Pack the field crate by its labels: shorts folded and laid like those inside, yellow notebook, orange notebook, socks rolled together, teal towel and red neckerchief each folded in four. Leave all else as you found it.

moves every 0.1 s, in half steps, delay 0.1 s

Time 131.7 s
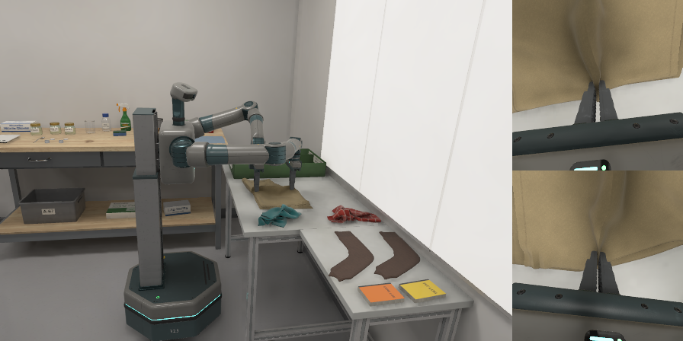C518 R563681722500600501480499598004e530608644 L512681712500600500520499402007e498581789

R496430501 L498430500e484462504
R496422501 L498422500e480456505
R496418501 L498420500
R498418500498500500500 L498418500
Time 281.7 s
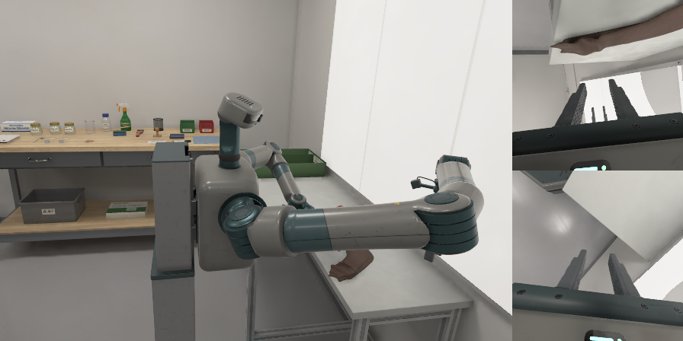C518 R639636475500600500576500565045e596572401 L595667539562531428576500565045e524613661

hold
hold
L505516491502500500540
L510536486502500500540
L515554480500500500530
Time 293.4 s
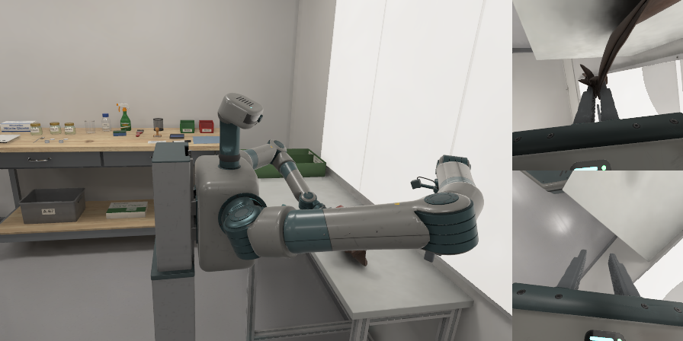C518 R639636475500600500576500565045e596573402 L606662539561529426577500563009e530609658

Re505506505 L507470505
hold
hold
hold
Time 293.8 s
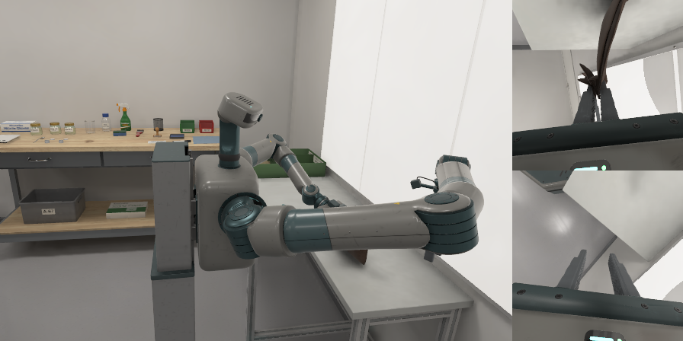C518 R639636475500600500576500565045e597573402 L608655540560528425578500563009e529603659

hold
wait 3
L500496500502502498500
L500492500504504497500
L502486500509506493500
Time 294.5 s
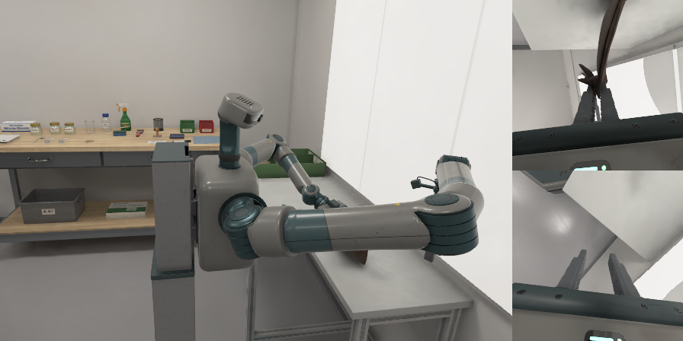C518 R639636475500600500576500565045e597573402 L608655540560528425578499562009e529603659

L504478499513508490500
L506474499518510487500
L508466501522514483500
L508462503529518476500
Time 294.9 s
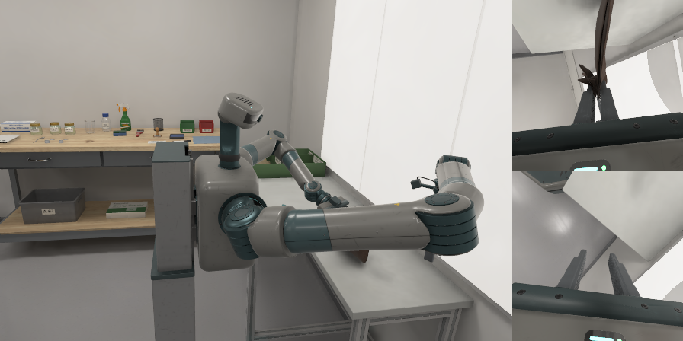C518 R639636475500600500576500565045e597573401 L609652540558530424581490558009e530598658

L511458505534520469500
L511454505543524460500
L513446506551528448500
L518438510561534431500
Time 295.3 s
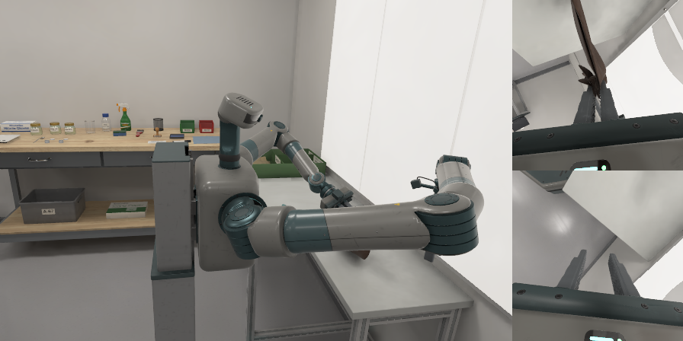C518 R639636475500600500576500565045e597573401 L611645541555534424583464544009e531587656

L520428513569538414500
L522426515569540403500
L521426517563536404500
L519430518550532412500
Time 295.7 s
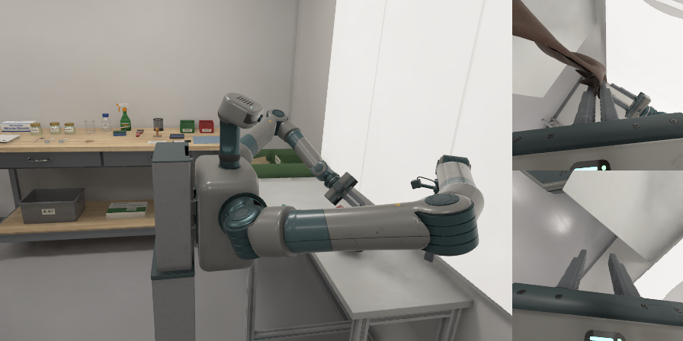C518 R639636475500600500576500565045e597573401 L615632544557535425553415501009e528571653

L519436518538526426500
L514446516526518442500
L510460513518512459500
L505470507510508472500
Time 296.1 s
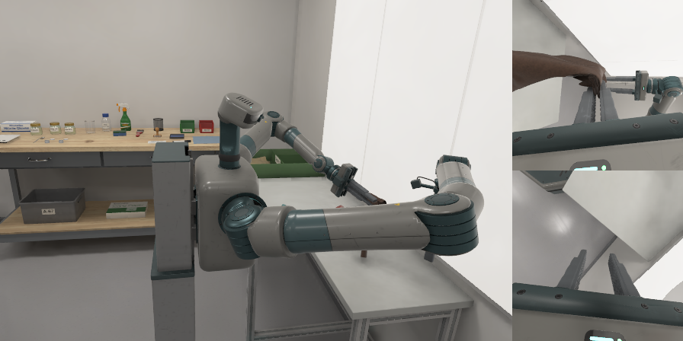C518 R639636475500600500576500565045e597573401 L618624546558528424520404480008e525575656

L505478505507506481500
L503484504504504487500
L500490502503502492500
L498494498
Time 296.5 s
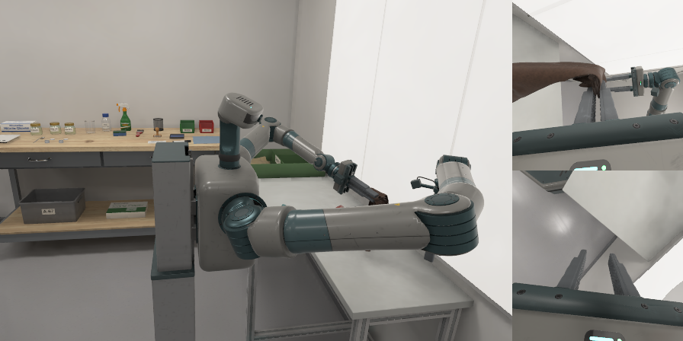C518 R639636475500600500576500565045e597573401 L619621548559525423509403476008e523583659

hold
hold
hold
hold
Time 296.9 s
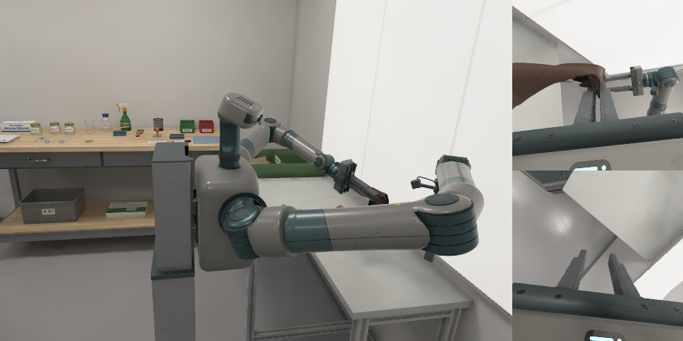C518 R639636475500600500576500565045e597573401 L619620548559524423508403476008e522584660

hold
hold
hold
hold
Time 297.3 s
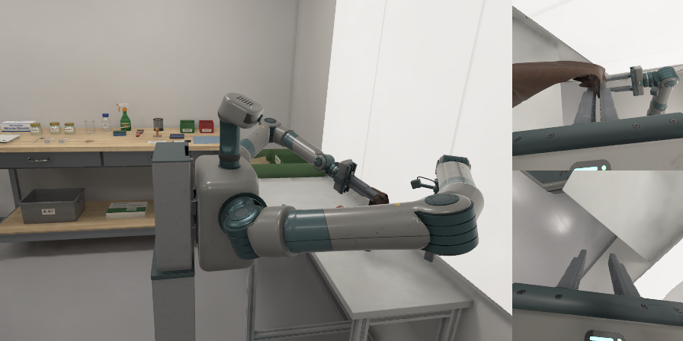C518 R639636475500600500576500565045e597573401 L619620548559524423508403476008e522584660

hold
hold
hold
hold
